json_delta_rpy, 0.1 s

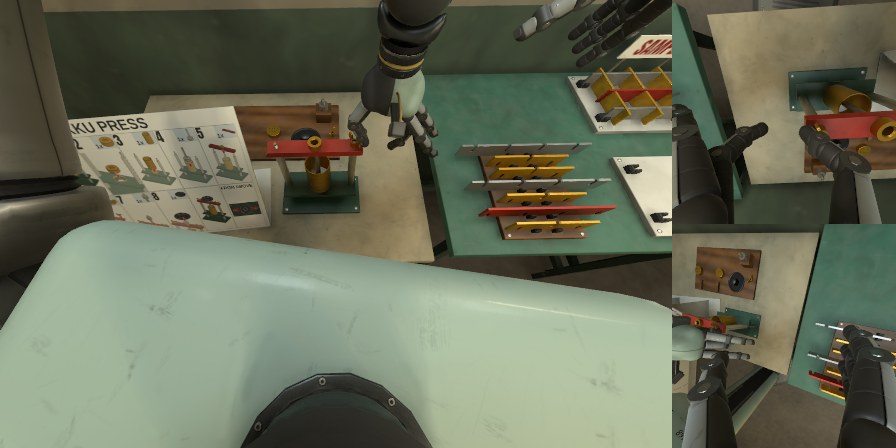R 516 -255 1144, 15 38 -91, 42 -86 -29, 126, tips 0 -75 145, 23 74 147, 0 74 147, -23 74 147. L 426 -30 996, 0 1 -100, -4 100 1, 35, tips 0 27 145, 23 -101 131, 0 -26 147, -23 -103 129. Base. Head 9 69. Camera 111 6 1346, 35 6 -93, 15 -99 0

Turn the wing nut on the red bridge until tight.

{"left": {"position": {"x": -3.6, "y": 5.9, "z": -0.1}, "grip": 0.27, "thumb": {"thumb_x": 0.0, "thumb_y": -1.0, "thumb_z": -0.8}}}
